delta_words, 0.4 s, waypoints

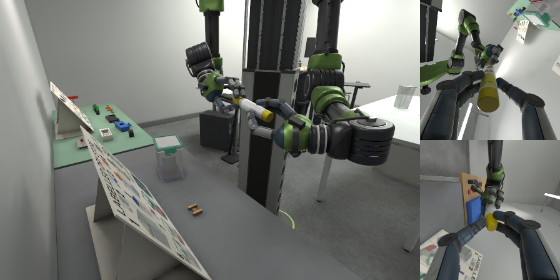R 72 134 592, 55 17 -82, 22 -97 -5, 11, tips 0 -14 145, 12 13 145, -12 14 146. L 115 146 524, -58 -23 79, -79 42 -46, 16, tips 0 17 144, 12 -17 146, -12 -15 146. Base. Camera 457, 0 39 92, 100 1 0

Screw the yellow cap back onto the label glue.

R right 2 up 2 tipaway 32 cw 10 tipright 46 close 11t500512495i500490497m500489496 L up 2 tipnear 9 ccw 3 tipleft 14 close 15t500489496i500511496m500510496 B500500501
